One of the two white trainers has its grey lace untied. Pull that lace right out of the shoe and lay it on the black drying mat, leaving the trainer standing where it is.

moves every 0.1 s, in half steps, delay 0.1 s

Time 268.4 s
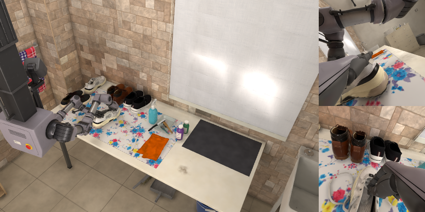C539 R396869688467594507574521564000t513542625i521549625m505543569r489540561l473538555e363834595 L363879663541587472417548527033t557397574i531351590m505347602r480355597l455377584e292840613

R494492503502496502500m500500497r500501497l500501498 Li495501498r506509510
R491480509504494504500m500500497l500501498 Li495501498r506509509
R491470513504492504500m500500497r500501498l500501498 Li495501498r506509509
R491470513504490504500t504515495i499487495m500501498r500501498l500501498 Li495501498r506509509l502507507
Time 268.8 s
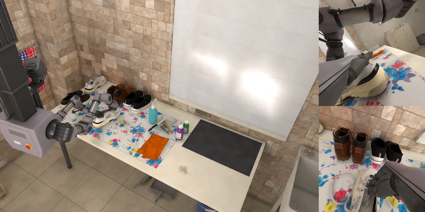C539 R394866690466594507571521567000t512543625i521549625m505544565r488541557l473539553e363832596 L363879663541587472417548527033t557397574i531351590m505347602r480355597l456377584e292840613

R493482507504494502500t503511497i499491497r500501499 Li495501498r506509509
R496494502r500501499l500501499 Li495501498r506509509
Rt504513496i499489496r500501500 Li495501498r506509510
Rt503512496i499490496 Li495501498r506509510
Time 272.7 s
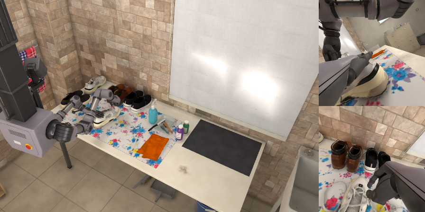C539 R401853688474596511573512568000t515537623i521555624m505544574r489540565l473538559e365832596 L363879663541587473416548527033t557397574i531351590m505347602r480355598l456377585e291840612

R466560494487510511500r500500501 Li495501498r506510510
R473558493489506507500 Li495501498r506510510l502506506
R484550496 Li495501498r506510510
R492542497498502502500 Li495501498r506510510
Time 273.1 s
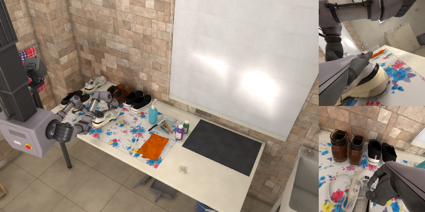C539 R396864687469595505575521563003t515534624i521559625m505544574r489540566l473538560e362833595 L363879663541587472416548527033t557397574i531351589m505347602r480355597l456379586e291840612

R496532498 Li495501498r506510510
R498524498 Li495501498r506511510
R498518498 Li495501498r507511510l501505505
Li495501498r506511510
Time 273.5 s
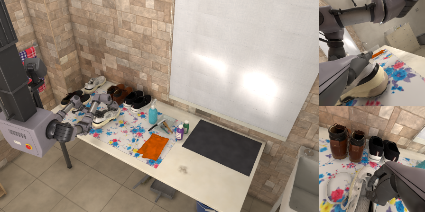C539 R396868688469595506575520562002t515534624i521556625m505544574r489540566l473538560e362834595 L363879663541587472417548527033t557397574i531351589m505347602r480355597l456379586e291840613

R495512493i500503501 Li495501499r506510510l501504504
Rt500501500i500503501 Lt494499500i495501499r506509510
Rt500504500i500499501 Li495501499r506509510
Lt495499500i495501499r507510511
Rt500504500i500498501 Lt494498500i495501499r507511511
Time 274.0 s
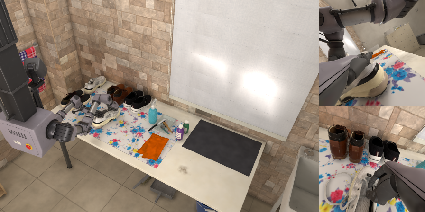C539 R396868688469595506575520562000t515535624i521555625m505544574r489540566l473538560e362834595 L363880663541587472416548527033t556397574i531351589m505347602r480355597l456379586e291840613

Rt500504500i500497501 Lt496498500i495501499r507511511
Rt500504500i500497501 Lt495498500i495501499r507511511
Rt500504500i500497500 Lt494498500i494501499r507511511
Rt500505500i500496499 Lt495499500i494501499r507511511
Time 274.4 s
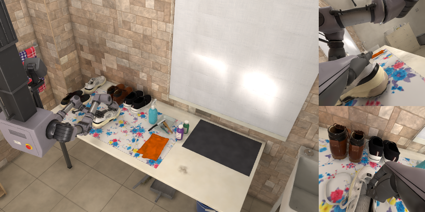C539 R396869688469595506575520562000t516538625i521550626m505544574r489540566l473538560e362834595 L363880663541587472417548527033t557397574i531351589m505347602r480355597l456379586e291840613

Rt500506500 Li494501499r507511512
Rt500507500 Lt493498501i494501499r507511512l501503505
Rt500508499 Lt495498501i494501499r507511512
Rt500510497i499492497m500500499r500500499l500500499 Li494501499r507511511
